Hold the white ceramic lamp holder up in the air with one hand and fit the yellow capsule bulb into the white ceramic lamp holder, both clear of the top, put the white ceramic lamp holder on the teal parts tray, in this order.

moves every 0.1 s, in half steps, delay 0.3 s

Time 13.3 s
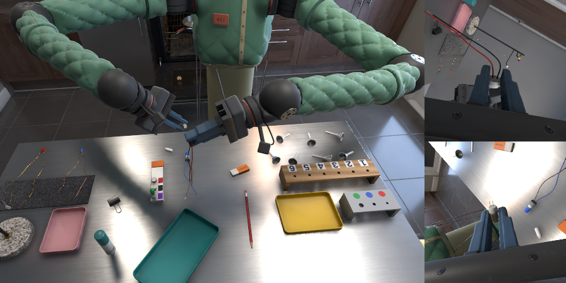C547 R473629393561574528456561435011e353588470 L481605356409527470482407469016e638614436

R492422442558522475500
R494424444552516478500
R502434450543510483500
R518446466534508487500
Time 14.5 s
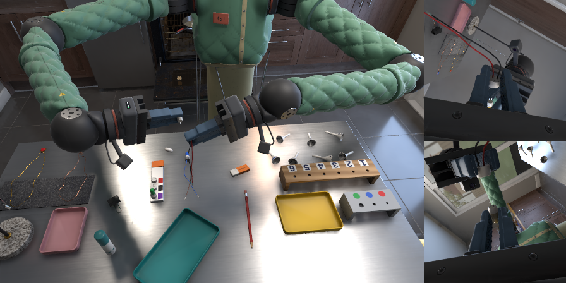C547 R477601372589518541474596514011e362594459 L481605356409527470482406469016e639613436

R504496501504500491500
R506498499509502477500
R507500496515502463500
R507496496519502452500
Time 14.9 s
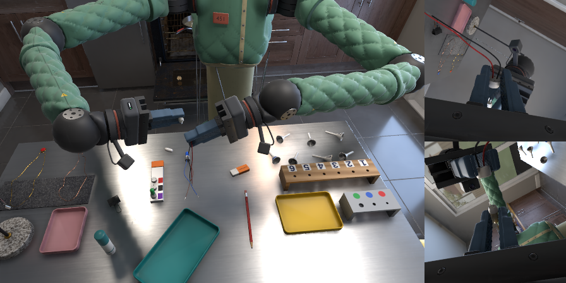C547 R478602372589518541474596514011e363594459 L481606356409527470482407469016e639613436

R507496494522502447500
R505496495522502447500e528596489
R505496495519504452500 L503496503
R504496493513504462500
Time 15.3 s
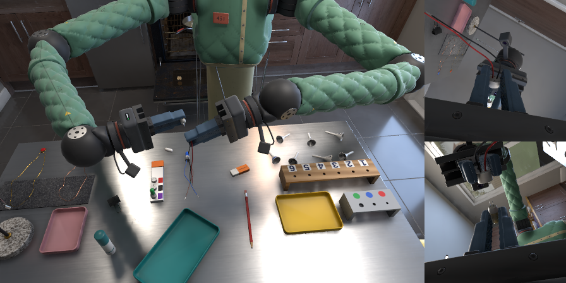C547 R479601371591493541497597523011e363606459 L481606356409527470482407469016e639613436

R504498493508502475500
R506500492505500488500
R507500494
hold
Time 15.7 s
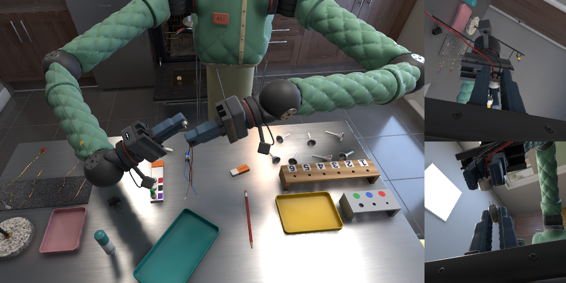C547 R479601369584459536529589534011e366622459 L481606356409527470482407469016e639613436

hold
hold
hold
hold
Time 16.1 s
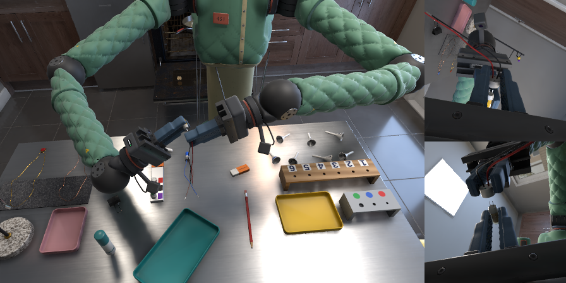C547 R480602368582454535534587537011e368625458 L481606356409527470482407469016e639613436

R503496503
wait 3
R502498500
R503498497498498500500
R505498495
R505498497498498500500
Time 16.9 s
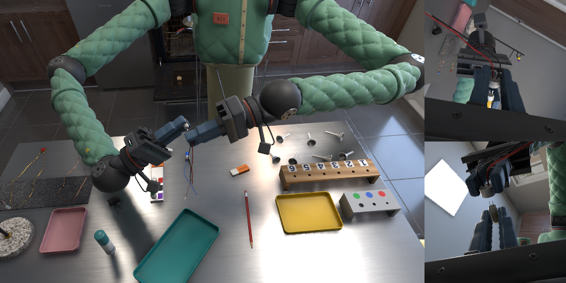C547 R480602368582454535534587537011e368625458 L481606356409527470482407469016e639613436

R503500497
R503498497
R503498497
R504498499
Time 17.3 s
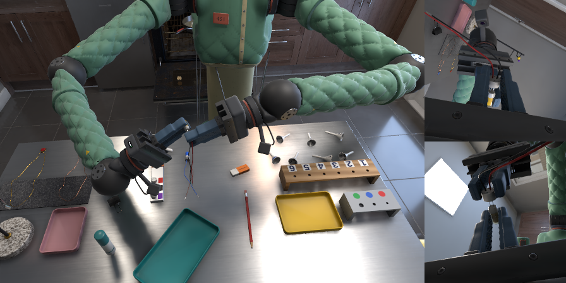C547 R480602367581454536533587536010e370625456 L481606356409527470482407469016e639613436

R505498497
R505498495
R505498495
hold
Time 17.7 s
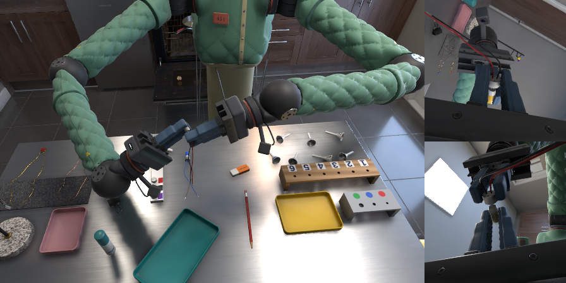C547 R481602366581454536533587536010e371625455 L481606356409527470482407469016e639613436

hold
R502498500
hold
R503498497
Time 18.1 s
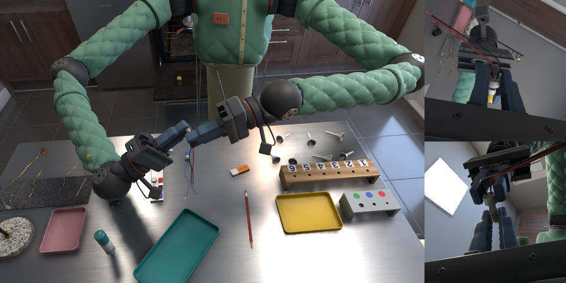C547 R481602365581454537533587536010e372625455 L482606356409527469482407469016e639613436

R505498495
R504500493
R506500490
R506500490
R506500492
R505498495
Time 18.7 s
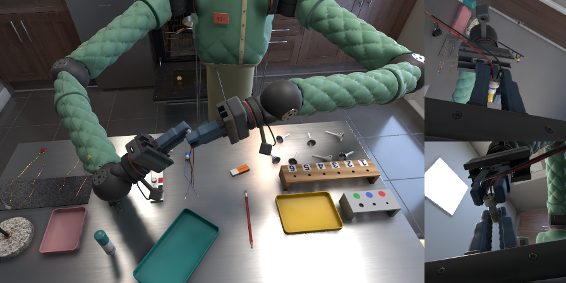C547 R482603364581454537533587536010e373625454 L482606355409527469483407469016e639613436

hold
L495494512
hold
hold
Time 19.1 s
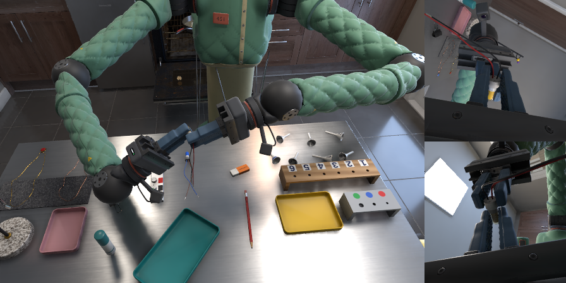C547 R482603363581454537533587536010e374626453 L482606355409527469483407469016e639613436

R500498502
R498496509
R497494511
R497494511
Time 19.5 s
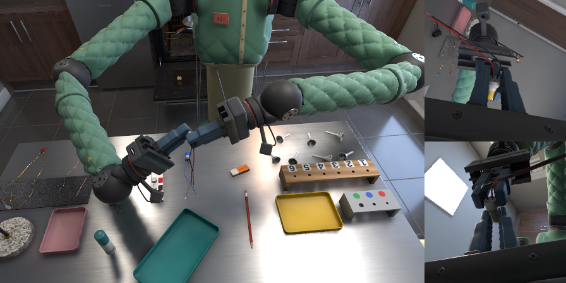C547 R482603363581454537533587536010e374626453 L482606355409527469483407469016e639613436

hold
hold
hold
hold
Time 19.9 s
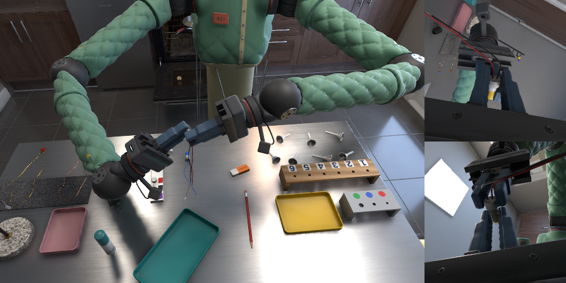C547 R481603365581454536533587536010e372626455 L481605357408527470482407469016e639613436

R501496506500500500529
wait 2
R499496504
hold
R500496502
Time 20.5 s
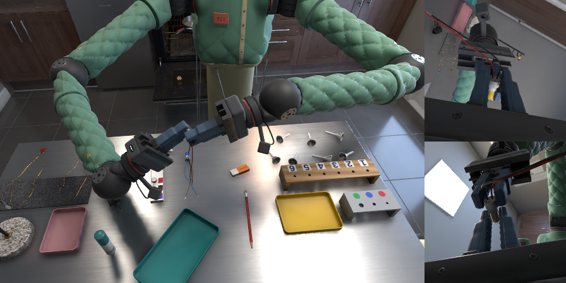C547 R481603365582454535533587536023e372626455 L481606357408527470482407469016e639613436

hold
hold
R492502500e515500488
R476510494
R460516498
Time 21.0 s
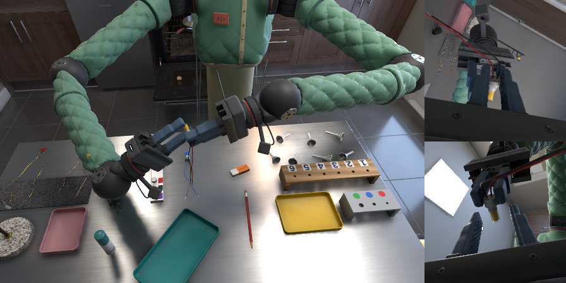C547 R481603365581454536533587536039e372626455 L481606356409527470482407469016e639613436

R449522511
R450516529 L494500493499500496500
R459508543 L488504476497500488500
R471502549 L478512456496500474500
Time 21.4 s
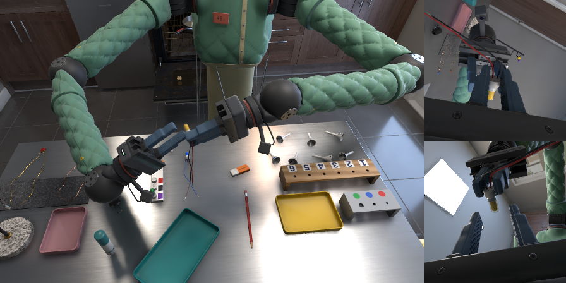C547 R475606364581454536533587536039e370626456 L481606356409527470482407469016e639613436

R480500544e480500518 L474520437494498458500
R487498530e490498509 L470526429493500446500
R496496516e503502497 L474526428492502436500
Re512508491 L479526433495504433500
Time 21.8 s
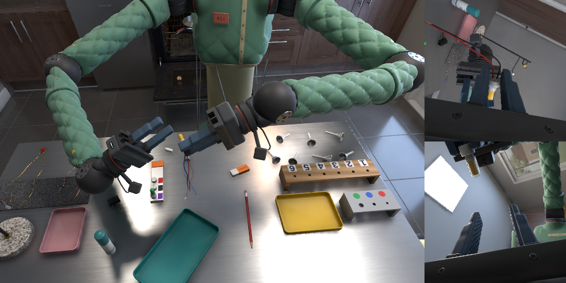C547 R467608373581454536533587536039e362627464 L478608349412538470471409471016e633610433

L482522437497506433500
L482524437497510433500e341426468
L485526440500512434500
R503496503 L485530442503512437500
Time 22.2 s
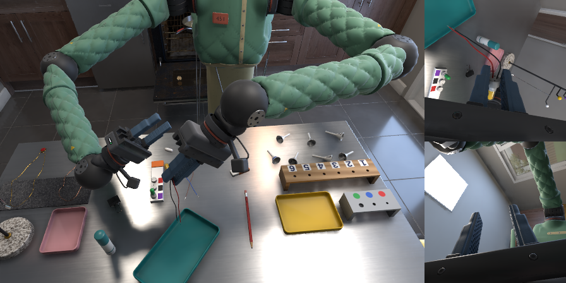C547 R466608375581454536533587536039e359626467 L472615334436571469433429477016e614593425

L484536446505510445500
L489538455503508456500
L491540465502508468500
L496536474501504479500
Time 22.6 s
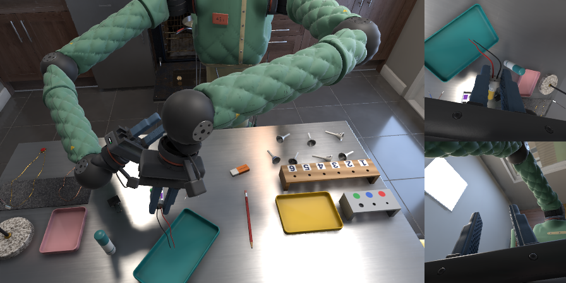C547 R466608375581454536533587536039e359626467 L467622321471592475407467484016e582579420

R505496503 L495532481499502490500
L497518488
L500508498
hold
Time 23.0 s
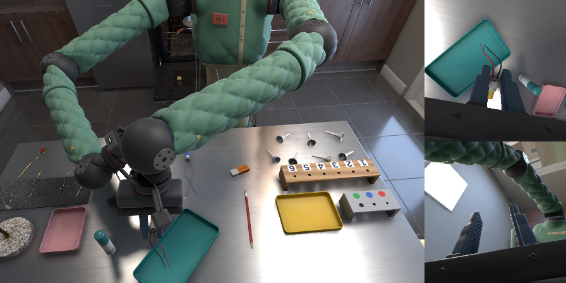C547 R466608375581454536533587536039e359626466 L465630313490597478402487487016e558580421

L503498503
hold
hold
R500498502
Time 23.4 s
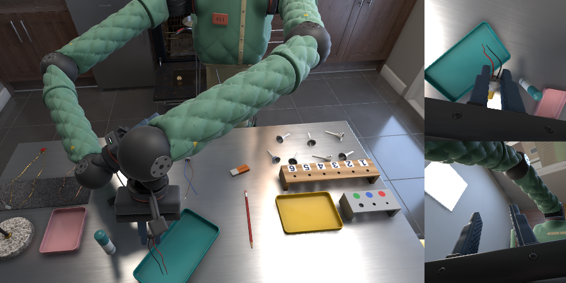C547 R466608375581454536533587536039e359626466 L464632312490597477402487488016e554582421

hold
R503496503
hold
hold
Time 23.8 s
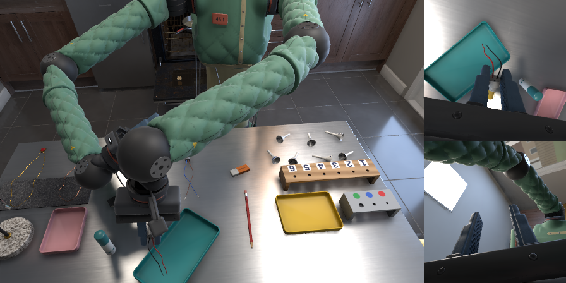C547 R466608375581454536533587536039e359626466 L464633312490597477402487488016e554582421

hold
L503526505504500499500e452528504
L504556509506500499500e453542502
L516580523509500496500
L530582536513500495500
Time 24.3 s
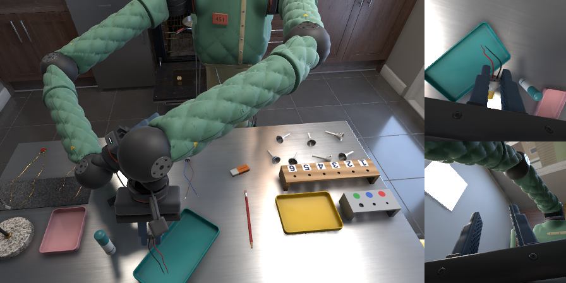C547 R466608375581454536533587536039e359626466 L464633312490597477402487488016e554582421

L544582551517500494500
L550572559519500493500e526548496
L550564559517500494500e526542496
L543558555515500494500e516540496
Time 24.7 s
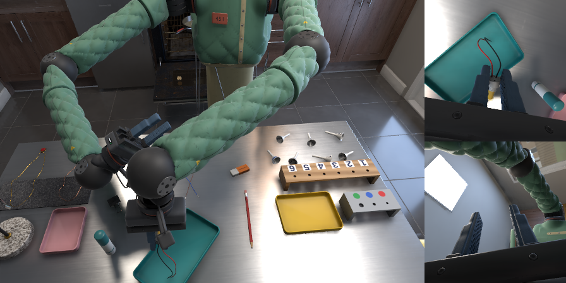C547 R466608375581454536533587536039e359626466 L467648315493598484401491487016e557589420

L534552543511502495500e503538497
L524544529509500496500
L515536517
L508526508504500499500
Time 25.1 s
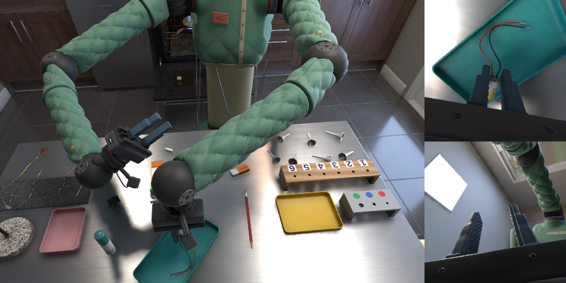C547 R466608375581454536533587536039e359626467 L476663327498600495401497486016e569595419

L505516503
L503512503
hold
hold
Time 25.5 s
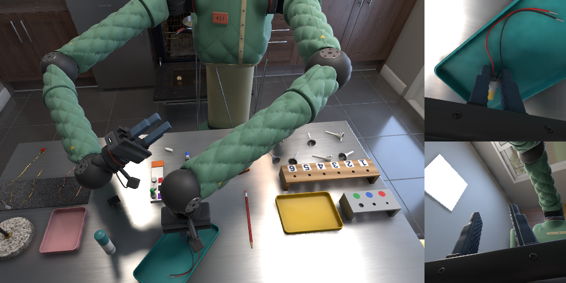C547 R466608375581454536533587536039e359626467 L480671330500600500401500487016e572599419

hold
hold
hold
hold
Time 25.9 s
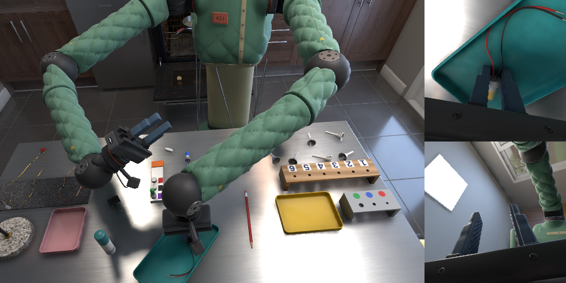C547 R466608375581454536533587536039e359626467 L480673330500600500401500487016e571600419

hold
L503496503500500500520
hold
hold
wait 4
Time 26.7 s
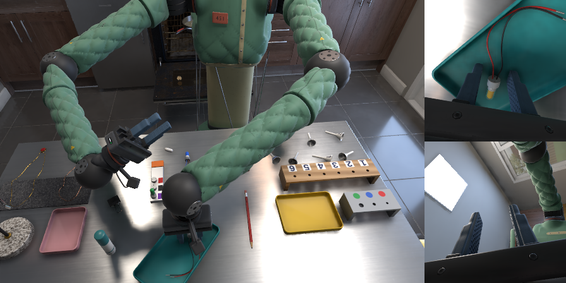C547 R466608375581454536533587536039e359626467 L480673331500600500401500487036e572600419

hold
L502488501
L500474502
L500454502
